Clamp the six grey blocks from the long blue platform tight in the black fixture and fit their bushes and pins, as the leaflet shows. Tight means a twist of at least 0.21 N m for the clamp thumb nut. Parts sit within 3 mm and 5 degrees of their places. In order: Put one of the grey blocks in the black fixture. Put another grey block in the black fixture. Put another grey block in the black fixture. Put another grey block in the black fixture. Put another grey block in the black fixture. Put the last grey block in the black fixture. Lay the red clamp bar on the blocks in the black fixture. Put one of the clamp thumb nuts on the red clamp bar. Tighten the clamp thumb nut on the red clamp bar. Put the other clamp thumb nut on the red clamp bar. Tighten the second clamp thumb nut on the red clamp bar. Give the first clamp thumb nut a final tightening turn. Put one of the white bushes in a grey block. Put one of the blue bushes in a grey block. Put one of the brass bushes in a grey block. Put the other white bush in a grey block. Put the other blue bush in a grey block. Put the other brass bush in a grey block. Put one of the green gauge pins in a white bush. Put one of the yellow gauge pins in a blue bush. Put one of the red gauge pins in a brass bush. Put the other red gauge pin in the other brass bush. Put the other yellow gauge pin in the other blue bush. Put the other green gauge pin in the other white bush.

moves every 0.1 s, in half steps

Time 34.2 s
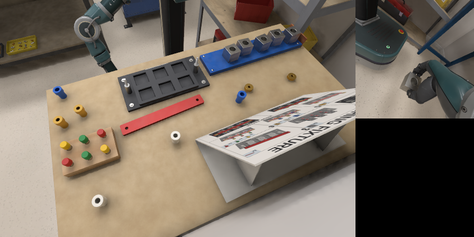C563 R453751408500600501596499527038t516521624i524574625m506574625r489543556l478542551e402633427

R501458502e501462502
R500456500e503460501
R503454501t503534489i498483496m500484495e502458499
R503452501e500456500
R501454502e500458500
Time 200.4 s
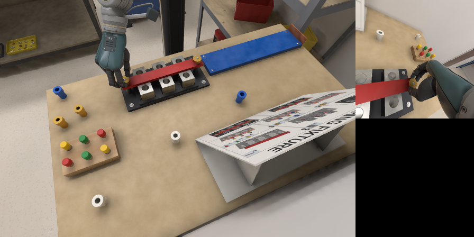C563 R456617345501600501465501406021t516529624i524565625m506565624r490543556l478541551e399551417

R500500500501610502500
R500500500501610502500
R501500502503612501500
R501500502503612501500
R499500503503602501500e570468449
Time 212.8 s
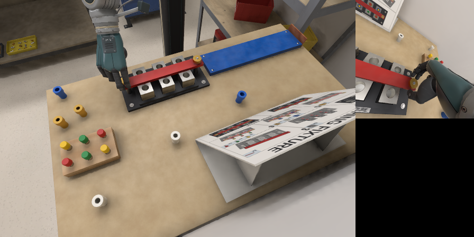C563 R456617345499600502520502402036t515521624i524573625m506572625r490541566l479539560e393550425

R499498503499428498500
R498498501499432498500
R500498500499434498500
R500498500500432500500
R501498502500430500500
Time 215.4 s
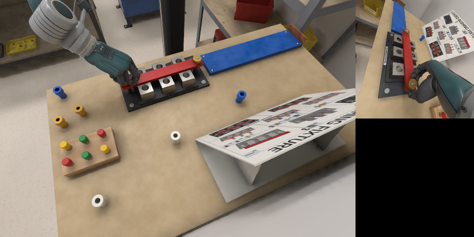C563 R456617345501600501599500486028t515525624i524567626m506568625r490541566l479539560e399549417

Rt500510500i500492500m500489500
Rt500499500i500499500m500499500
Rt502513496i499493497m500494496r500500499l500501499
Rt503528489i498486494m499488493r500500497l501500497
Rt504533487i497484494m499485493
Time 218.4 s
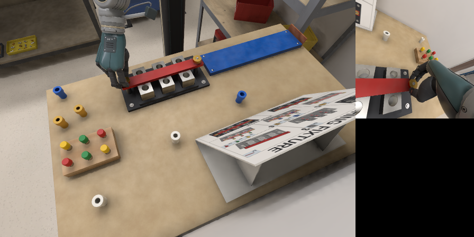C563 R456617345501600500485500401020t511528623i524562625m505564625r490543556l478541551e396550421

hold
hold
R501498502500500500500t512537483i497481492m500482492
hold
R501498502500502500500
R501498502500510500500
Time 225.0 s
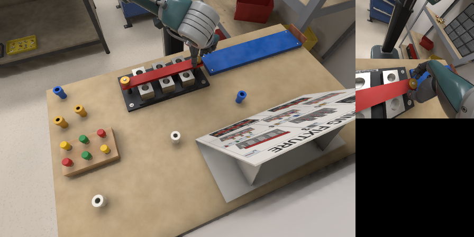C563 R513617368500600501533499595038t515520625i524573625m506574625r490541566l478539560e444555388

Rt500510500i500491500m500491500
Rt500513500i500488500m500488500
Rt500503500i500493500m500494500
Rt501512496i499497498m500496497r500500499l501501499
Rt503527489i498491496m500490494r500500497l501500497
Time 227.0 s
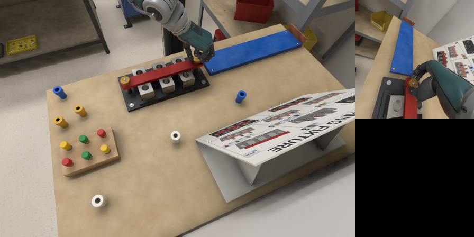C563 R513617369500600502600500496020t513530624i524564625m505565624r490542556l478541551e418550400

R503498501499548498500
R503498501500546500500
R503496501498532501500
R502496499498522501500
R502498499500518500500
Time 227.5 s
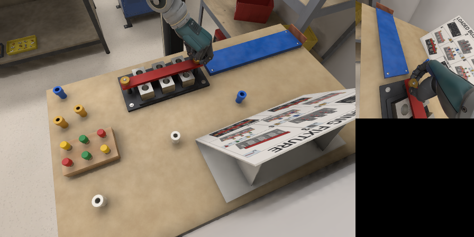C563 R513617369501600502593500463020t513530624i524564625m505566624r490542556l478541551e415548401

R502498499500516500500t509537483i497483494r500501500e502490499
R502498499499516503500
R502498499499518503500
R502498499499530503500
R502498499498540501500
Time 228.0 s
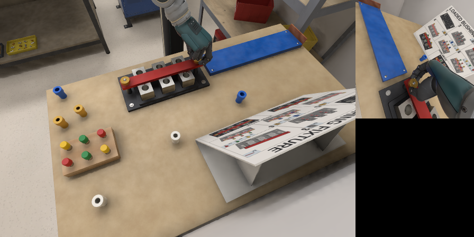C563 R514617369500600502585501447020t513530624i524564625m505565624r490543556l478541551e416547401

R502498499498534501500
R502498499500522500500
R501498497500518500500t510537483m500483493
R501498497498518501500
R501498497499516503500
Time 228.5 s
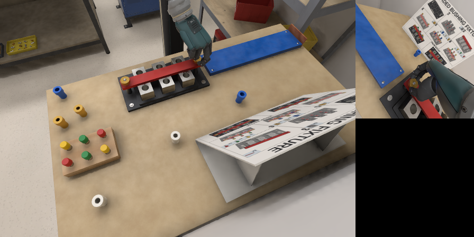C563 R514617369501600502571500429020t513530624i524564625m505566625r490543556l478541551e417549400

R501498497499516503500
R499498498499516503500
R499498498498518501500
R499498498498518501500t511537482
R499498498499518503500
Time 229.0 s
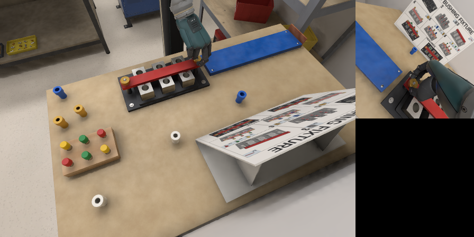C563 R514617369501600501561500421020t513530624i524564625m505566625r490543556l478541551e418550399

R501498497499516503500
R501498497501516502500
R501498502500500500500
hold
hold
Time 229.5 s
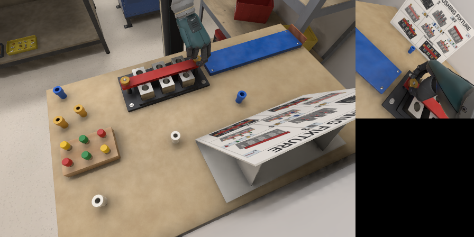C563 R514617369501600502556501417020t514530624i523564625m505566625r490543556l478541551e419550399

hold
hold
hold
R500498500500510500500
R500498500500520500500
R499498498499526503500
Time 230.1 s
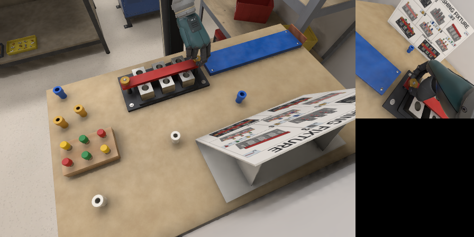C563 R514617369501600502551501414020t514530624i524564625m505566625r490543556l478541551e420551398

R499498498499528503500
R501498497500528500500
R499496498500530500500
R499496498499528503500e521496487
R499498498499524503500t512537482i497482493
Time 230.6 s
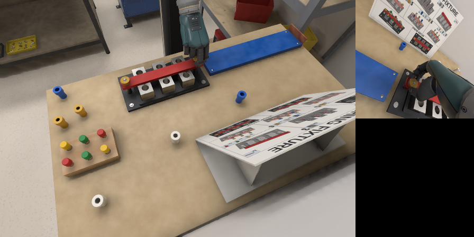C563 R514617369501600501529501404020t513530624i524564625m505566625r490543556l478541551e424551396

hold
hold
hold
R501500502500500500500
hold
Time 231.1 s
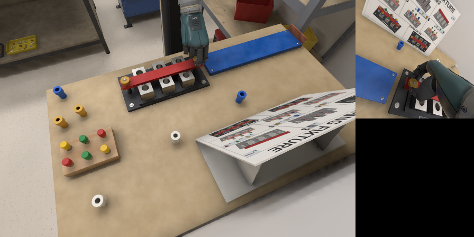C563 R514617369501600501524501403020t513530624i524564625m505566625r490543556l478541551e425551395

hold
hold
R501498504500500500500
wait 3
Rt510527490i498487496m501487495
Rt503508498i499496499m500496499
Rt500499500i500501500m500501500
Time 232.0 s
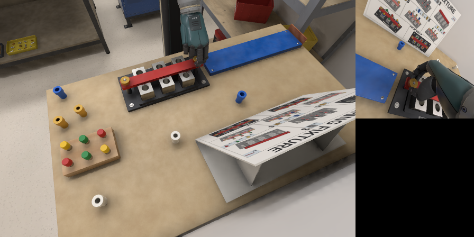C563 R514617369502600501525501403021t513529624i524565625m506566625r490543556l478541551e425551395

Rt500499500i500501500m499501500
R501500502t501498500i500502500m500501500
R501500502t501498500i500502500m500502500
Rt501493500i499507500m500506500r500499502l500499502
Rt502492500i499508500m501508500l500499503
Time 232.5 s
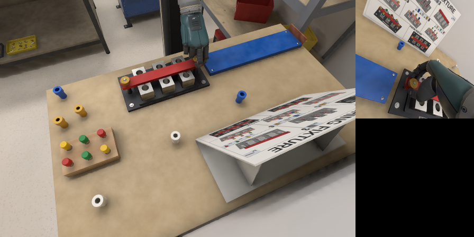C563 R514617369502600502525501403032t513524624i524570625m505572625r490542557l478541552e425551395

Rt501494500i500506500m501505500r500498506
Rt501498500i500501500m501500500r500499504l501499505
R501494502
R499478498499492503500r500500502l500500503
R498462494499478503500r500500502l500500502
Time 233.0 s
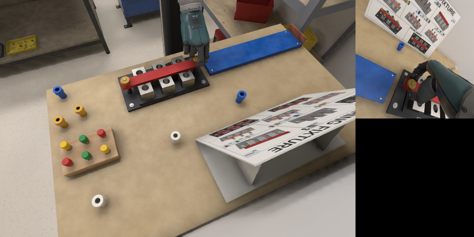C563 R514614368500600501529501404038t514520624i524573625m506573625r490541563l478540557e425551395

R496460491499456503500r500500502l500500502
R493466488500440500500r500500502
R493472483500434500500r500500502
R492478480500432500500
R493486477500432500500
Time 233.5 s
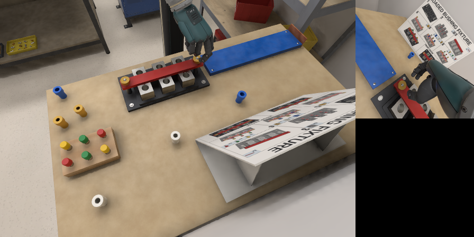C563 R512607364499600502572502430038t514520624i524573625m506573625r490541565l478540559e415547401

R492492475498432501500l501499500
R492494475498432501500e502498499
R492498475499432498500e513504490
R493500477499432498500
R492504480500432500500
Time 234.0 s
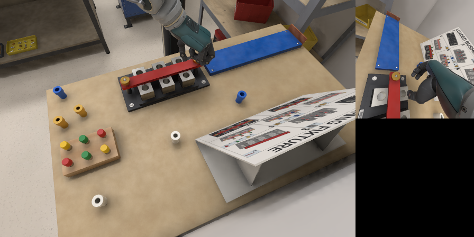C563 R510606356500600501600500493038t514520624i524573625m506573625r490541566l479539559e417547400

R492510480500432500500
R495516481500432500500
R495522483498432501500
R495526487498432501500e565516468
R498530494500438500500
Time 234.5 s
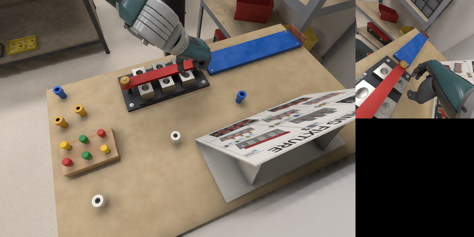C563 R508612351501600501585499553038t514520624i524573625m506573625r490541566l479539559e431553392

R499528498500450500500
R501516502501472502500
R501504502
hold
hold
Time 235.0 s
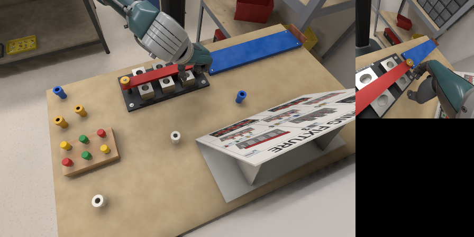C563 R508615350500600501574499567038t514520624i524573625m506573625r490541566l479539559e438556390

hold
hold
B503498500
B510493500
B521486500
B531479500
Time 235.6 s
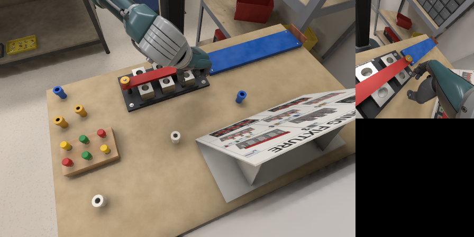C563 R507615346500600501574500567038t514520624i524573625m506573625r490541566l479539559e438556385

B539473500
B543470499
B545468499
B545469500
B543471500
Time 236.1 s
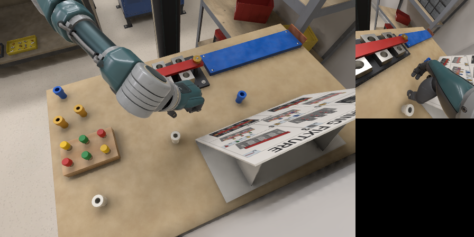C563 R500615315500600501575499567038t514520624i524573625m506573625r490541566l479539559e431556358

B537474500
B529479500
B520486500
B510493499
hold
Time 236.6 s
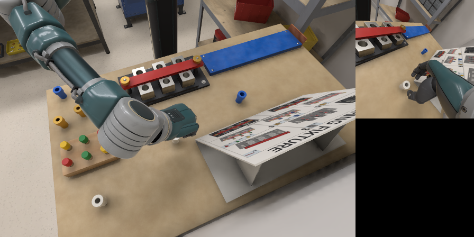C563 R496615301500600501575499567038t514520624i524573625m506573625r490541566l479539559e427555341

hold
hold
R500502500
hold
hold
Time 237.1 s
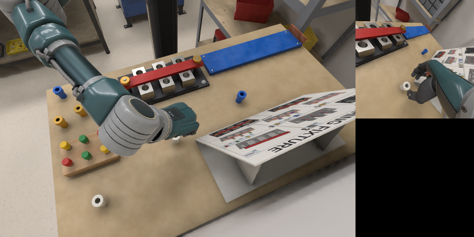C563 R496615301500600501575499567038t514520624i524573625m506573625r490541566l479539559e427556341

hold
R501500504
R501506502
R499514503
R499516503
R499514503499498498500
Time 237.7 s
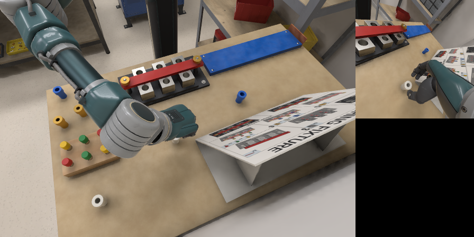C563 R496618301500600501575499567038t514520624i524573625m506573625r490541566l479539559e427557341

hold
R501502504
hold
hold
R503510503t501502500m500499500
R503522503t501509499i500496500m500496499r500500499l500501499
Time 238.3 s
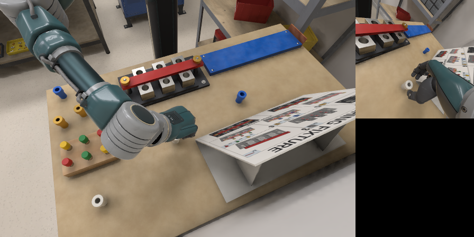C563 R496619301501600501574499567038t514520624i524573625m506573625r490541566l479539559e427558341

R503530503t501503500i500499500m500498500r500500501l500501500
R501528504t500499500m501500500
R501518504l500500501
R501504502498500501500
Rm500501500
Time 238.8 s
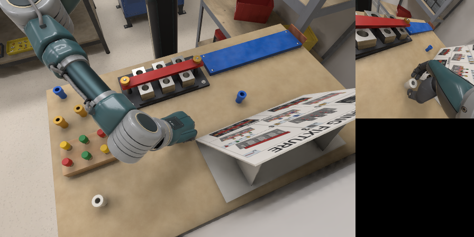C563 R496626301501600501574499567035t515522624i524572625m507572625r490541566l479540560e428561341

R501498504
Rt500503500i500498500m499497500
Rt500508500i500492500m500491500
Rt500504500i500496500m500497500
Rt500505499m500498499r500500499l500500499
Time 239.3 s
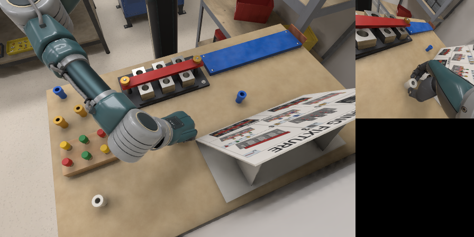C563 R496626301501600500574499567025t515527624i524567625m507566625r490541566l479539560e428561341

Rt500500501i500498500m500498500l500499500
Rt500503500i500496500m500496500
hold
Rt500501500i500499500
Rt501508498i499497499m500498499l501501499
Rt501515496i499494498m499495498r500500497l501501497
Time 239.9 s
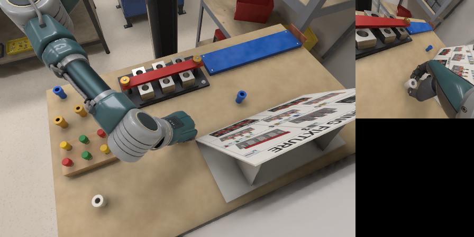C563 R496625301501600500574499567023t515527625i524565626m507565625r490540566l479539560e428561341

R501496504t502519494i499492497m499493497
R502478506500502500500t501517495r500500497
R502458510500506500500i499491497m500492497r500500497l501500498
R504440531500514500500l501500498e463466510
R509434555500520500500r500500497l500500498
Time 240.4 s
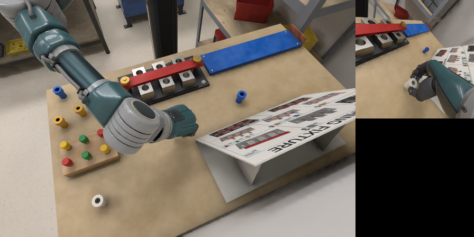C563 R497618304500600501577499563020t515529624i524565625m506564625r490540561l479539556e424557342

R511446577500524500500r500500497l500500498
R515468593500528500500
R516486601500532500500i498491498r500501497l500501498
R517496603502532499500
R517498603502530499500
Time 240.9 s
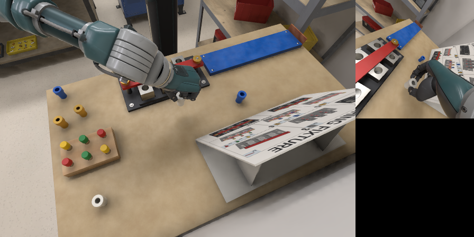C563 R500610328500600500591500541020t515529624i524565625m506564625r490541557l479540553e408552350

R517500603502530499500r500501499l500501499e465484525
R516500601500528500500
R516498595500522500500
R512500575502516499500r499501499l500501499
R508500548502510499500
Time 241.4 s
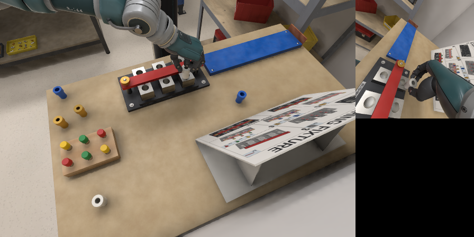C563 R504610353499600500598501519020t515529624i523565625m506564625r490542557l478541552e401550355

R503500525
R502500510
hold
hold
R501502502502500499500
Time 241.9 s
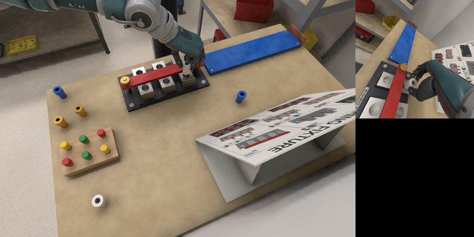C563 R504610356499600501598500517020t515529624i523565625m506564625r490542556l478542551e401550355

R503506501
R503510501503500497500
R501512502
R500508500
R503504501
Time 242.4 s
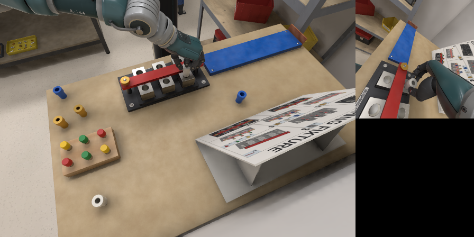C563 R504613355501600503598498517020t515529624i523565625m506564625r490542556l478542551e401551355

R503506501
R503506501
R501506504t500515495r500501500
R501506504
R501508504
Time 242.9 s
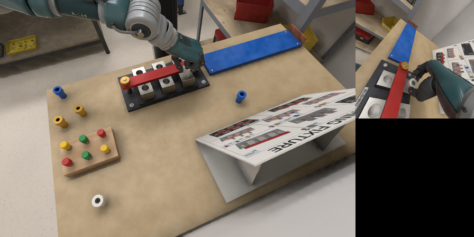C563 R504614355501600503598498517020t515529624i523565625m506564625r490543556l478542551e401552355

R501510504
R501510504
R501510502
R501510502
R501510504
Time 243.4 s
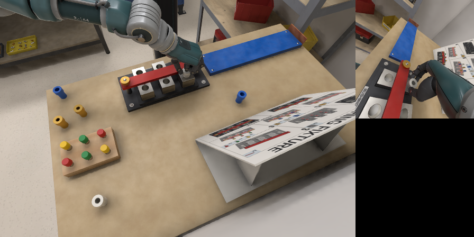C563 R504618355501600503598498517020t514529624i523565625m506564625r490543556l478542551e401553355

R501510504
R501508502
R501508502
R501508504
hold
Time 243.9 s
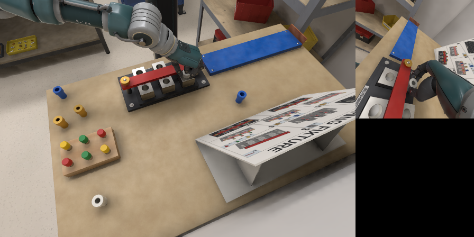C563 R504620355501600503598498517020t514529624i523565625m506564625r490543556l478542551e402554355

hold
R501502502t501514497i499492498m500493498
Rt500506499i500497499m500497499
Rt500499500i500501500m500501500
hold
Rt500498500i500502500m500502500
Rt500498500i500502500m500502500
Rt500496500i500504500m500504500
Rt500493500i500505500m500506500r500498503l501498503
Rt500495500i500506500r500499503l500499503
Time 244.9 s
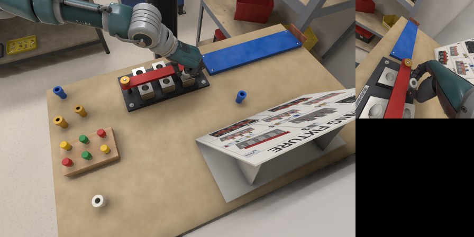C563 R504620355501600503598498517030t514524624i524570625m506568625r490543556l478542551e402554355

Ri500503500m500505500r500498506l500499504
R501498504m500504501l500499502
R503482503t501500500l501497504
R505462502r500500502l501498503
R533458491500496500500m500499500r500500502l501499503e526480479
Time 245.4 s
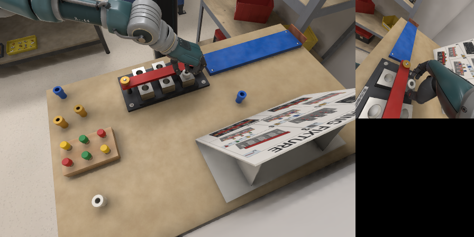C563 R505616355501600503598498517037t515521624i524573625m506574626r490541563l478538557e402553355

R570468477501488502500r500500502
R598482466499480503500r500500502
R606494463498476501500r500500502l500501501
R602498464498474501500
R600500465497472499500
